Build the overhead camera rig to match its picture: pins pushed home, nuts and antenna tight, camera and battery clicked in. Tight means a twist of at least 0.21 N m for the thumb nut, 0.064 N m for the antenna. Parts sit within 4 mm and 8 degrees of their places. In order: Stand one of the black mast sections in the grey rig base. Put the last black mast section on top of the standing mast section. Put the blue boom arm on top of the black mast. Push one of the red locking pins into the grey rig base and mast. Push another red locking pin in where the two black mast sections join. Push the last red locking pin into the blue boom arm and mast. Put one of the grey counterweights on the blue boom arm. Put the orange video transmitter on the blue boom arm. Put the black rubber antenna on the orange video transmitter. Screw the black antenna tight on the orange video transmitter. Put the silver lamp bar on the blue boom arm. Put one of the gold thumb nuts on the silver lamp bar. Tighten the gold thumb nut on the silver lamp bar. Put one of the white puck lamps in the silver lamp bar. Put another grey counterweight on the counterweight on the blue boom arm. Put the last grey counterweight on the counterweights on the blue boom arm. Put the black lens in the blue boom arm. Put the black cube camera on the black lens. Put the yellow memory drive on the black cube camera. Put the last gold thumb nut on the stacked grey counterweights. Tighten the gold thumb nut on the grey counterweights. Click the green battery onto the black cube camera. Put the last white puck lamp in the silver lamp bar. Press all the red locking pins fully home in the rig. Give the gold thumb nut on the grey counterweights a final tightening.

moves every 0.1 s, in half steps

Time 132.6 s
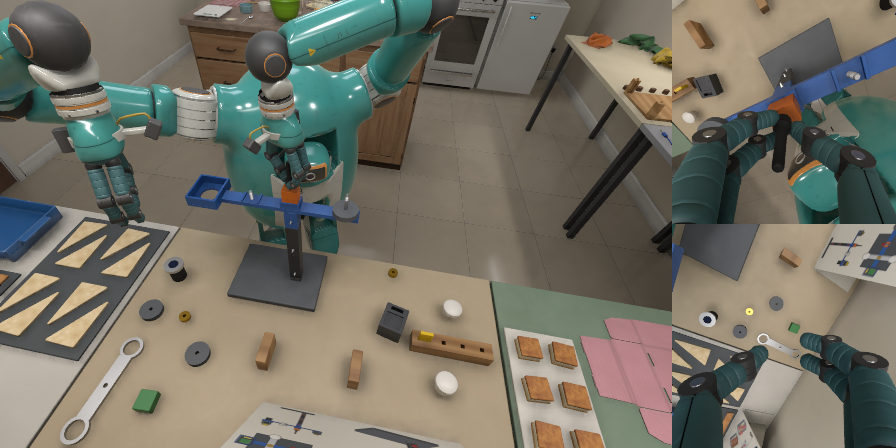C546 R419595342507598480534479408030t500476645i512523646m488523647e356571384 L476609381507600500423505564006t500513645i512487645m488494646e539538414

L500512500
hold
hold
hold
L500500500499548498500t500494498i500509497
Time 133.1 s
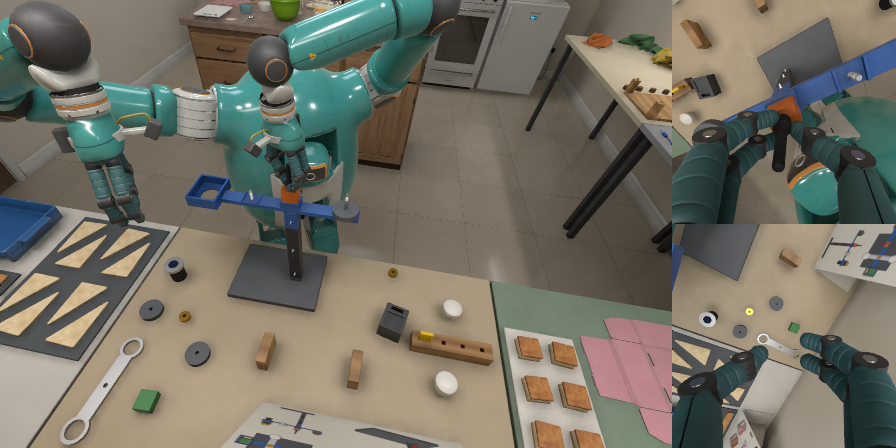C546 R419595342507598480534479408030t500476645i512523646m488523647e356571384 L476610381506600500426505567006t500513645i512487645m488494646e539539413

L502498499499596498500t500493497m500502499
L502498499499614498500t500492497i500510496e527526480
L503498500499614498500t500491496i500511495m500503498
L502498499499616498500t500490496i500512495m500504498e527530480
L502500499500616500500t500489495i500513494m500505498
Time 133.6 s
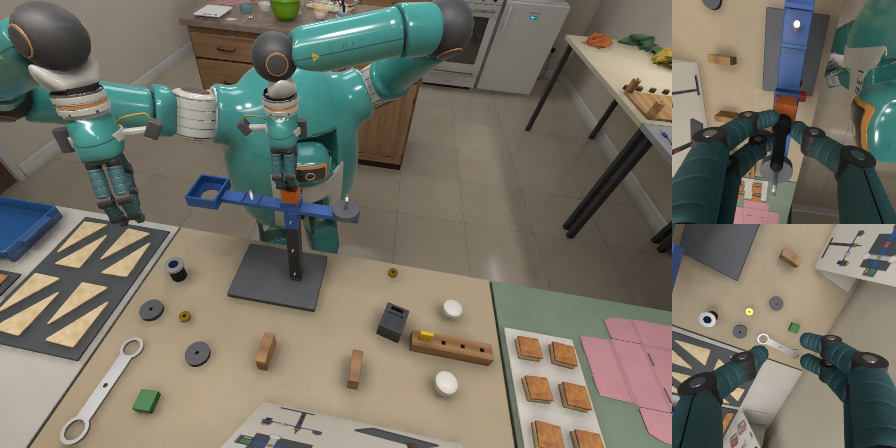C546 R419595342507598480534479408030t500476645i512523646m488523647e356571384 L477610380504600493521506597005t500513645i512488645m488495646e545546408

L500500497500614500500i500513495e527534480
L500500497499614498500m500504499
L500498497499616498500
L500500497499614498500
L499500498499614498500e516538481
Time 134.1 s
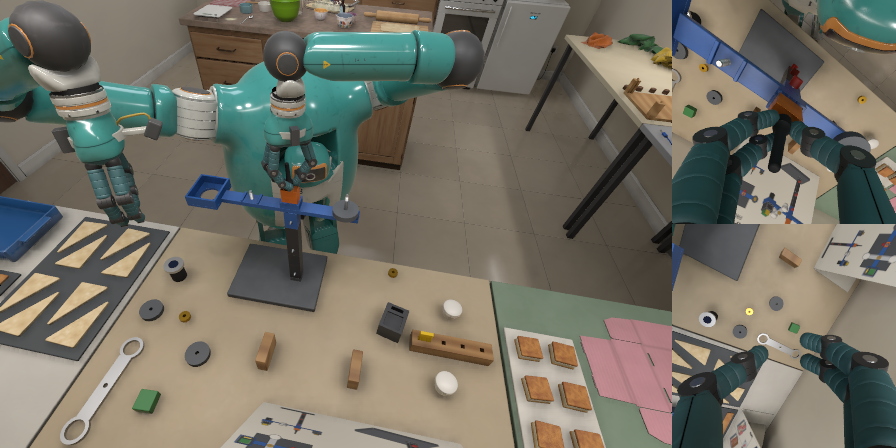C546 R419595342507598480534479408030t500476645i512523646m488523647e356571384 L477610380497600492596506529004t500513645i512487645m488495646e552557402

L499500498499616498500
L498500497499616498500
L498502497499616498500e504540479
L497500500497614500500
L497500500496614498500
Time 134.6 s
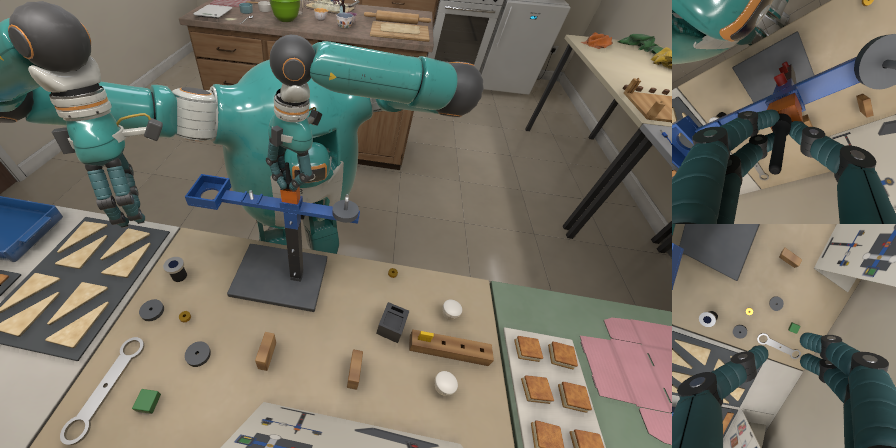C546 R419595341507598481534479408030t500476645i512523646m488523647e356571384 L477610380491600497571504430004t500513645i512487645m488495646e554568396

L497500500498614497500
L497500500499616498500e485532484
L497500500499616498500e486516491
L497500500498616497500e485500496
L497500502498616497500e487486502
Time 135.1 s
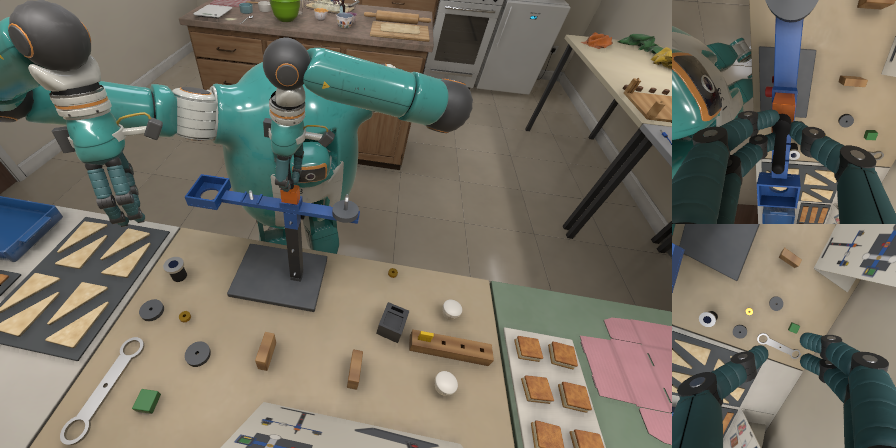C546 R419595342507598480534479408030t500476645i512523646m488523647e356571384 L476610380495600504473503404004t500513645i512487645m488495646e550574393

L498500501499616498500t500492497i500510495m500503498e488486501
L498500501499616498500t500497499i500504499m500501500e486500495
L500500503497608500500t500501500i500499500m500499500
L498498501497568500500t500502499i500498500m500497500
L500500500500526500500t500503500i500497500m500496500
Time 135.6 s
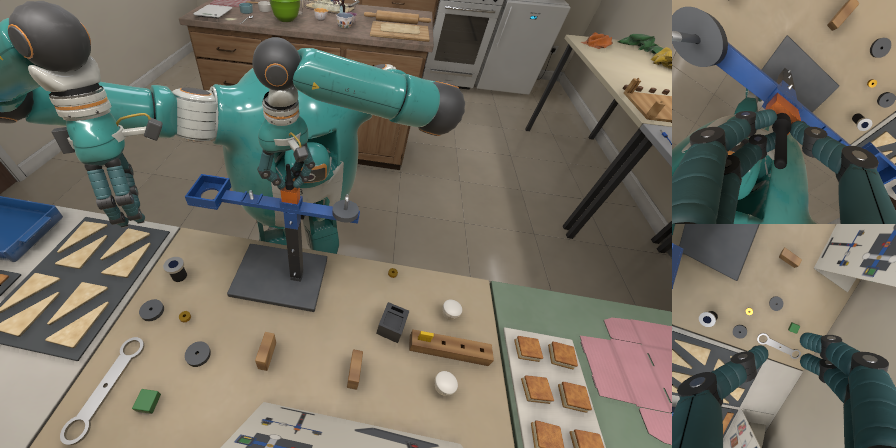C546 R419595341507598480534479408030t500476645i512523646m488523647e356571384 L476610380500600505410503456008t500515645i512485646m488494646e546575391

Lt500504500i500497500m500495500
Lt500506500i500494500m500486500
Lt500504501i500494501m500488501
Li500497501m500492501
Li500501501
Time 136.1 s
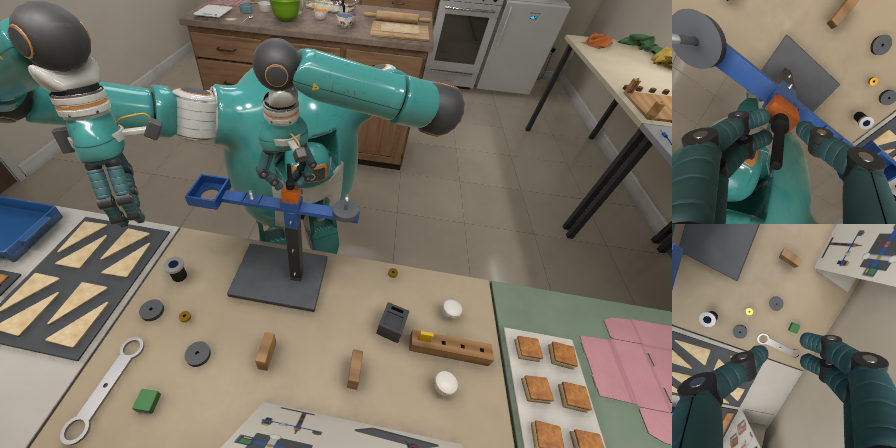C546 R419595341507598480534479408030t500476645i512523646m488523647e356571384 L476610380500600506410503457024t500521646i512479647m488481647e546575391

L500500500499492498500i500502500m500499500
L500500500498454497500e504480509
L500500500495412496500e512452523
L503498500495390496500e516438531
L504500499496386498500
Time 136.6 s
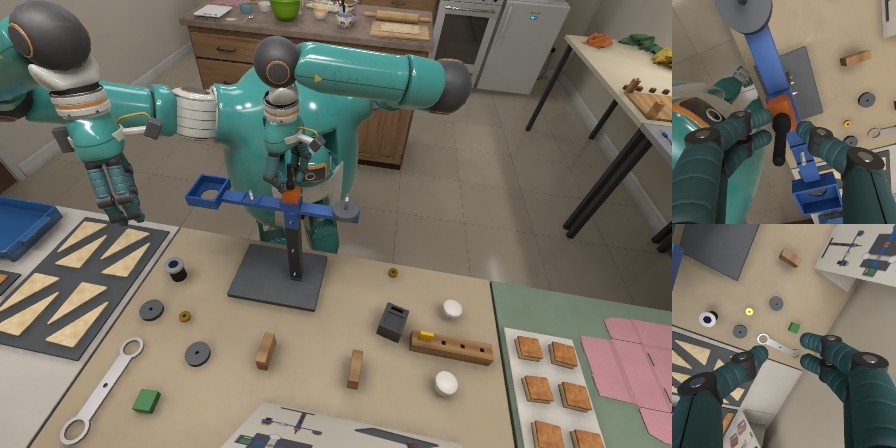C546 R419595342507598480534479408030t500476645i512523646m488523647e356571384 L476610380500600502455502411023t500521646i512480646m488481647e548566395

L503500500494386499500e508458524
L502500499494386499500
L500498500497388500500
L503502500500386500500
L503500500500386500500
